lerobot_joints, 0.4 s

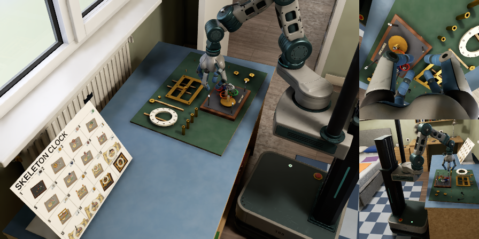R joints 37 -71 13 117 1 50 36, 488 91 140, -1 0 -100, 100 -4 -1, 43, tips 0 -31 158, 30 0 158, 0 31 157, -30 0 157. Torso joints 524. Base. Camera -13 1253 1139, 35 -62 -70, -87 -49 0
{"j1.pos": 36.6, "j2.pos": -71.2, "j3.pos": 13.5, "j4.pos": 116.5, "j5.pos": 0.9, "j6.pos": 49.7, "j7.pos": 36.3, "grip.pos": 27, "thumb_x.pos": 0.0, "thumb_y.pos": -30.9, "thumb_z.pos": 157.8, "index_x.pos": 30.0, "index_y.pos": 0.0, "index_z.pos": 157.6, "middle_x.pos": 0.0, "middle_y.pos": 30.6, "middle_z.pos": 157.2, "ring_x.pos": -30.2, "ring_y.pos": 0.0, "ring_z.pos": 157.3, "t1.pos": 523.8, "forward.pos": 0.0, "left.pos": 0.0, "turn_left.pos": 0.0}

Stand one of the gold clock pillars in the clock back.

{"j1.pos": 26.4, "j2.pos": -67.7, "j3.pos": 20.3, "j4.pos": 110.3, "j5.pos": 1.0, "j6.pos": 48.8, "j7.pos": 60.2, "grip.pos": 27, "thumb_x.pos": 0.0, "thumb_y.pos": -31.0, "thumb_z.pos": 157.7, "index_x.pos": 29.3, "index_y.pos": 0.0, "index_z.pos": 157.4, "middle_x.pos": 0.0, "middle_y.pos": 30.3, "middle_z.pos": 158.0, "ring_x.pos": -30.4, "ring_y.pos": 0.0, "ring_z.pos": 157.3, "t1.pos": 523.8, "forward.pos": 0.0, "left.pos": 0.0, "turn_left.pos": 0.0}
